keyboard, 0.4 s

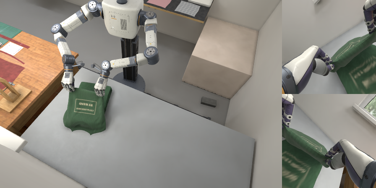R -467 1096 733, 4 96 -27, -5 -26 -96, 3, tips 11 33 124, 22 49 125, 3 53 128, -13 49 122, -28 49 109. L -273 1095 698, -13 96 -24, 29 27 92, 0, tips 20 -34 124, 21 -50 126, 3 -46 125, -12 -47 121, -28 -49 109. Base. Camera 1299, 3 84 54, 100 -4 0

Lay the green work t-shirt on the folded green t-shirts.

R> d5 f25 w31 k1 x3 L> d5 f25 w30 k1
